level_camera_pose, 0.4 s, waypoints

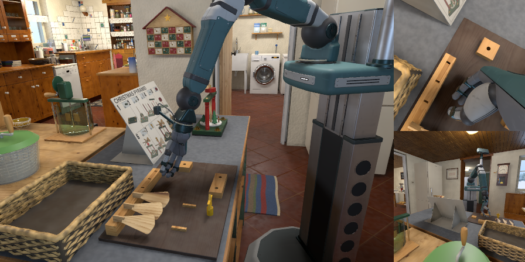R -112 397 751, -45 65 -61, 20 74 64, 15, tips 15 32 124, 21 62 125, 4 62 125. Base. Camera 479, -1 34 94, 100 3 0
R472599438455565439520574564015t500500500i500500500m500500500 B500500500

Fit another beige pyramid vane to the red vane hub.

R467602421458565437518574564015i500499500m500500499
